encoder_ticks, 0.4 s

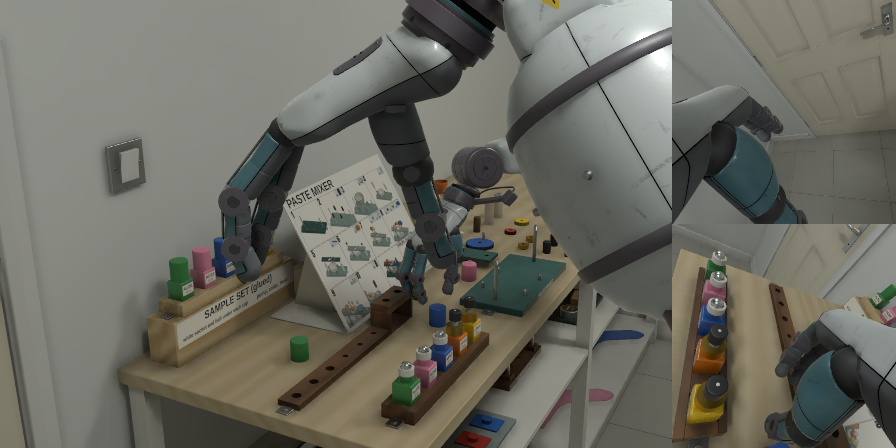R joints 79 100 -61 117 103 -41 -20, 557 -511 103, 0 0 -100, 86 52 0, 46, tips 21 25 153, 33 92 154, 9 92 155. L joints 117 55 -35 99 70 -112 29, 699 397 518, 0 0 -100, -100 0 0, 119, tips 21 14 152, 30 -130 154, 6 -130 154. Torso joints 397. Base. Camera 681 991 733, 4 -95 -31, -100 -3 -3
2952,3191,1350,3376,3220,1585,1823,46,21,25,153,33,92,154,9,92,155,3376,2673,1651,3172,2844,775,2381,119,21,14,152,30,-130,154,6,-130,154,397,0,0,2048

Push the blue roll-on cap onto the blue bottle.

2943,3214,1298,3309,3326,1613,1666,46,21,25,153,33,92,154,9,92,155,3375,2673,1650,3172,2844,775,2380,119,21,14,152,30,-130,154,6,-130,154,397,0,0,2048
